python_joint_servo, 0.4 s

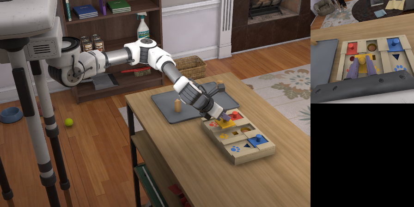R joints -33 85 96 111 142 94 -98, 819 -124 99, 68 25 -69, 34 -94 0, 21. Torso joints 631. Base. Camera 374 -1357 966, 12 84 -53, 99 -16 -4
arm.servo_j([-0.575, 1.491, 1.669, 1.936, 2.484, 1.632, -1.712])
arm.gripper.move(0.021)
torso.move(0.631)
base.move(0.000, 0.000, 0.000)

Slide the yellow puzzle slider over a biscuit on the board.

arm.servo_j([-0.503, 1.472, 1.683, 1.898, 2.504, 1.626, -1.721])
arm.gripper.move(0.019)
